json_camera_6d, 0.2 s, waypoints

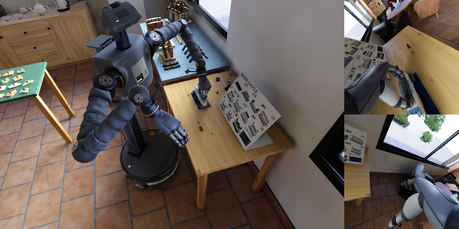R 0 84 820, 8 68 73, 90 27 -35, 96, tips 15 -12 123, 21 106 124, 4 106 125, -13 107 122, -28 104 102. L 216 -141 1461, 5 67 74, -26 -71 66, 59, tips 15 -1 125, 24 -75 125, 6 -76 124, -10 -42 56, -22 -42 51. Base. Camera 1075, -8 -68 -73
{"right": {"position": [0.000, 0.084, 0.820], "rotation": [0.437, -0.683, 0.585, 0.895, 0.271, -0.354], "gripper": 0.096, "thumb": [0.015, -0.012, 0.123], "index": [0.021, 0.106, 0.124], "middle": [0.004, 0.106, 0.125], "ring": [-0.013, 0.107, 0.122], "little": [-0.028, 0.104, 0.102]}, "left": {"position": [0.216, -0.141, 1.461], "rotation": [-0.965, 0.224, -0.138, -0.258, -0.705, 0.660], "gripper": 0.059, "thumb": [0.015, -0.001, 0.125], "index": [0.024, -0.075, 0.125], "middle": [0.006, -0.076, 0.124], "ring": [-0.010, -0.042, 0.056], "little": [-0.022, -0.042, 0.051]}, "base": [0.000, 0.000, 0.000]}

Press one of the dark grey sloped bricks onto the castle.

{"right": {"position": [0.000, 0.084, 0.819], "rotation": [0.437, -0.683, 0.585, 0.895, 0.270, -0.354], "gripper": 0.096, "thumb": [0.015, -0.012, 0.123], "index": [0.021, 0.106, 0.124], "middle": [0.004, 0.106, 0.125], "ring": [-0.013, 0.107, 0.122], "little": [-0.028, 0.104, 0.102]}, "left": {"position": [0.216, -0.140, 1.462], "rotation": [-0.965, 0.225, -0.137, -0.258, -0.705, 0.660], "gripper": 0.045, "thumb": [0.016, -0.013, 0.125], "index": [0.023, -0.065, 0.124], "middle": [0.006, -0.072, 0.123], "ring": [-0.011, -0.043, 0.056], "little": [-0.022, -0.042, 0.050]}, "base": [0.000, 0.000, 0.000]}
